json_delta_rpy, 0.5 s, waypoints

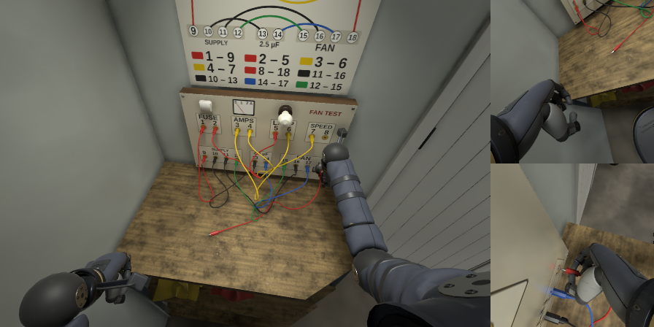R 575 -467 89, 62 20 -76, -41 -74 -53, 1, tips 18 35 106, 18 57 108, 7 45 62, -10 43 56, -22 42 51. L 359 194 159, -14 6 -99, -98 10 14, 7, tips 17 -31 106, 18 -63 108, 6 -43 74, -10 -41 66, -22 -39 59. Base. Head -18 46. Camera 127 -25 728, 66 -21 -72, -31 -95 0

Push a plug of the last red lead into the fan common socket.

{"right": {"position": {"x": 6.6, "y": -2.8, "z": 1.9}, "rotation": {"roll": -0.4, "pitch": -1.1, "yaw": -0.8}, "grip": 0.00, "thumb": {"thumb_x": 0.7, "thumb_y": 6.6, "thumb_z": -3.1}, "index": {"index_x": 1.0, "index_y": -6.9, "index_z": -3.8}, "middle": {"middle_x": 0.0, "middle_y": 0.0, "middle_z": -0.1}, "ring": {"ring_x": -0.1, "ring_y": 0.1, "ring_z": -0.2}, "little": {"little_x": 0.4, "little_y": 0.1, "little_z": -0.1}}, "left": {"position": {"x": 0.0, "y": 0.1, "z": -0.1}, "grip": 0.08, "thumb": {"thumb_x": 0.1, "thumb_y": 0.1, "thumb_z": 0.0}, "index": {"index_x": 0.0, "index_y": 0.2, "index_z": 0.1}, "middle": {"middle_x": 0.0, "middle_y": -0.1, "middle_z": -0.5}, "ring": {"ring_x": 0.0, "ring_y": -0.1, "ring_z": -0.1}, "little": {"little_x": 0.5, "little_y": 0.1, "little_z": -0.4}}}
